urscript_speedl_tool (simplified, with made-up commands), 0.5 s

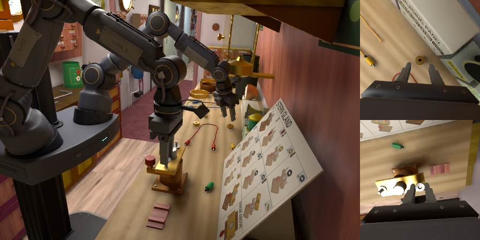R -21 330 544, 0 100 0, -30 0 -95, 23. L 240 389 1012, 28 94 18, 53 0 -85, 45. Base. Camera 453, 2 38 92, 100 -4 0

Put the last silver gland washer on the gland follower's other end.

right: speedl(in_tool([-0.001, 0.000, 0.022, 0.00, 0.00, 0.00]), a=5)
right: rq_move(211)
left: speedl(in_tool([0.000, 0.000, 0.000, 0.00, 0.00, 0.00]), a=5)
left: rq_move(150)
set_base([0.000, 0.000, 0.000])
